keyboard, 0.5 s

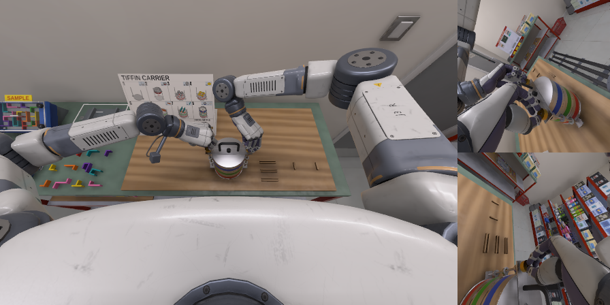R 76 506 282, -6 95 -30, 82 -13 -56, 0, tips 15 40 123, 23 54 125, 6 57 125, -10 40 65, -22 39 59. L -80 506 287, 16 95 26, -98 12 18, 6, tips 15 -36 124, 24 -58 125, 6 -57 125, -10 -40 66, -21 -39 59. Base. Head 0 63. Camera 718, 0 89 45, 100 0 0

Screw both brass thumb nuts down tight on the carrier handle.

R> a1 f6 w1 e32 z12 thumb 0 -4 1 index 1 3 1 L> d1 f7 e32
